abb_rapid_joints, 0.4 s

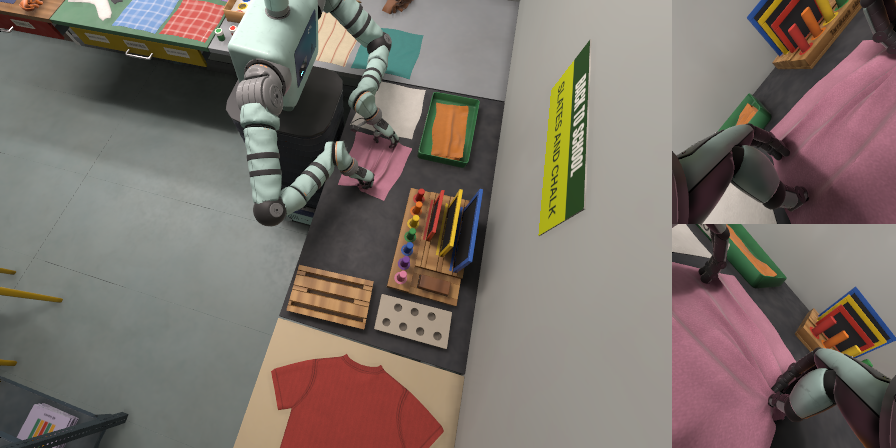R joints 25 66 -58 135 34 -87 106, 351 -230 12, 1 -1 -100, 100 -2 1, 0, tips 14 32 103, 18 42 103, 3 38 105. L joints 48 17 -72 109 46 -116 121, 374 -39 13, 1 1 -100, -100 10 -1, 46, tips 13 -12 104, 18 -68 105, 3 -74 106. Torso joints 264. Base. Camera 467 -766 1049, -16 32 -93, 96 29 -6
T_ROB_R: MoveAbsJ [24.7,65.9,-58.4,135.2,34.0,-87.0,106.4], vmax, fine, tool0;
T_ROB_R: g_MoveTo 0.0;
T_ROB_R: Set_thumb [13.9,31.6,103.3];
T_ROB_R: Set_index [17.9,42.5,103.4];
T_ROB_R: Set_middle [3.3,37.7,104.7];
T_ROB_L: MoveAbsJ [48.4,17.2,-72.5,108.7,46.5,-116.4,120.9], vmax, fine, tool0;
T_ROB_L: g_MoveTo 45.8;
T_ROB_L: Set_thumb [12.5,-12.3,104.4];
T_ROB_L: Set_index [17.7,-67.5,105.5];
T_ROB_L: Set_middle [3.5,-74.0,105.7];
Set_torso [263.7];
Set_base [0.0,0.0,0.0];

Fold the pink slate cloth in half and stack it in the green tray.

T_ROB_R: MoveAbsJ [24.7,65.9,-58.5,135.1,33.9,-86.9,106.4], vmax, fine, tool0;
T_ROB_R: Set_thumb [17.8,65.0,83.8];
T_ROB_R: Set_index [15.8,22.9,92.0];
T_ROB_R: Set_middle [5.2,25.1,96.5];
T_ROB_L: MoveAbsJ [48.3,17.2,-72.5,108.5,46.7,-116.0,120.8], vmax, fine, tool0;
T_ROB_L: g_MoveTo 0.0;
T_ROB_L: Set_thumb [16.9,-53.3,88.9];
T_ROB_L: Set_index [16.7,-39.8,97.3];
T_ROB_L: Set_middle [3.5,-53.7,101.2];
